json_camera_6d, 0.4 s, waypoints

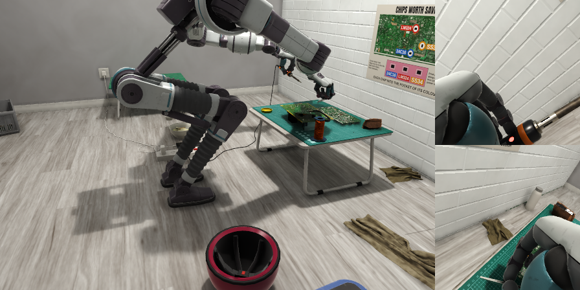R 615 -260 1891, 17 86 47, 60 29 -74, 0, tips 24 48 133, 29 66 136, 9 56 79. L 460 -489 2175, 15 71 69, -89 39 -21, 17, tips 22 -38 154, 32 -76 153, 5 -76 152. Base. Camera 843, -2 -92 -39
{"right": {"position": [0.615, -0.260, 1.891], "rotation": [0.778, -0.415, 0.471, 0.603, 0.287, -0.744], "gripper": 0.000, "thumb": [0.024, 0.048, 0.133], "index": [0.029, 0.066, 0.136], "middle": [0.009, 0.056, 0.079]}, "left": {"position": [0.460, -0.489, 2.175], "rotation": [0.421, 0.584, -0.694, -0.895, 0.392, -0.212], "gripper": 0.017, "thumb": [0.022, -0.038, 0.154], "index": [0.032, -0.076, 0.153], "middle": [0.005, -0.076, 0.152]}, "base": [0.000, 0.000, 0.000]}

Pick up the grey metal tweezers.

{"right": {"position": [0.621, -0.243, 1.845], "rotation": [0.446, -0.513, 0.733, 0.888, 0.154, -0.433], "gripper": 0.000, "thumb": [0.025, 0.055, 0.130], "index": [0.029, 0.059, 0.131], "middle": [0.009, 0.056, 0.080]}, "left": {"position": [0.460, -0.489, 2.174], "rotation": [0.421, 0.585, -0.694, -0.895, 0.392, -0.213], "gripper": 0.002, "thumb": [0.023, -0.056, 0.149], "index": [0.031, -0.068, 0.150], "middle": [0.006, -0.070, 0.149]}, "base": [0.000, 0.000, 0.000]}
